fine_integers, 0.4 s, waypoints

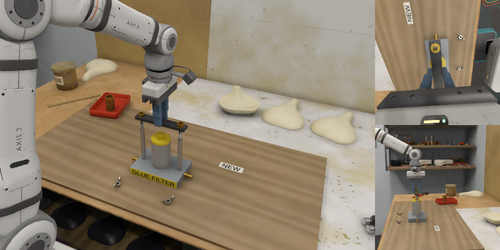R 493 -80 196, 1 0 -100, -100 1 -1, 25. Base. Camera -181 -424 657, 79 31 -54, 38 -92 3
49325,-7983,19637,-22037,22352,-88,2467,0,0,0

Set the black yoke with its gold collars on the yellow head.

49307,-7906,18866,-22037,22347,-98,1499,12,0,0
